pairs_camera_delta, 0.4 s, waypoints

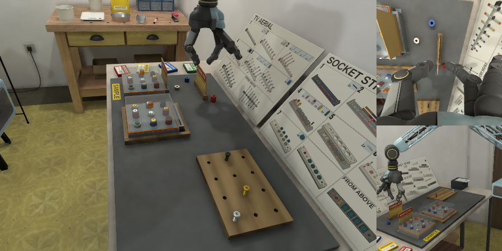R 55 -240 849, -4 78 62, 96 -14 24, 25, tips 0 -25 176, 30 122 159, 0 23 178, -30 124 157. Camera 483, 7 -79 -61

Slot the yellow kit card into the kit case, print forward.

position x=+1 y=-1 z=+2 rotation rx=+0.1 ry=+0.0 rz=-0.2 grip=+1 thumb thumb_x=+0 thumb_y=+0 thumb_z=+0 index index_x=+0 index_y=+2 index_z=-2 middle middle_x=+0 middle_y=+0 middle_z=+0 ring ring_x=+0 ring_y=+0 ring_z=+0
